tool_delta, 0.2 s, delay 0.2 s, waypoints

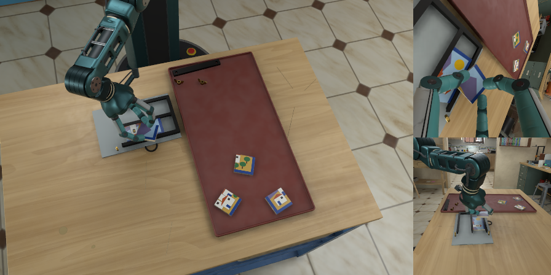R -116 948 481, 63 72 -27, 25 -53 -81, 36, tips 0 -33 152, 9 5 144, -30 17 153. Base. Camera 1028, 5 90 43, 100 -5 0

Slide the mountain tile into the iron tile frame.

R475503487485488526485t500518493i500500500m524486489 B500500500
